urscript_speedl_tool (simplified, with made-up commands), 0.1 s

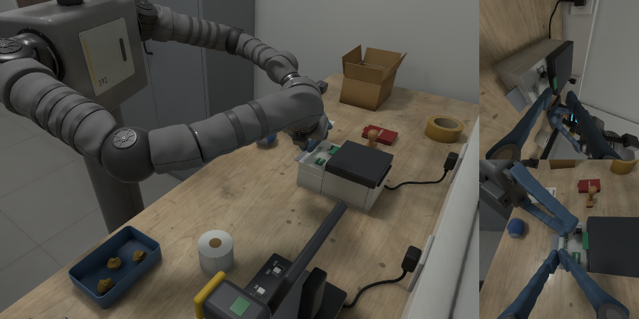R 175 486 754, 23 78 58, 92 2 -39, 0. L 220 471 802, 38 42 -82, 18 -91 -38, 30. Camera 617, -1 58 82, 100 1 0

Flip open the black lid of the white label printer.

right: speedl(in_tool([-0.015, 0.000, 0.017, 0.00, 0.00, 0.00]), a=5)
right: rq_move(255)
left: speedl(in_tool([-0.006, -0.011, 0.036, 0.00, 0.00, 0.00]), a=5)
left: rq_move(192)
